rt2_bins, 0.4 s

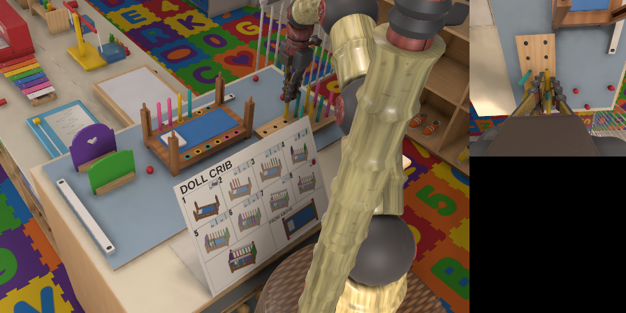R 691 -375 143, 1 0 -100, 100 10 1, 9. Base. Camera -199 460 1037, 58 -42 -70, -54 -84 5

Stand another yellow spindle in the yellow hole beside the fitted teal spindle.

0 159 174 156 128 128 128 254 128 128 128
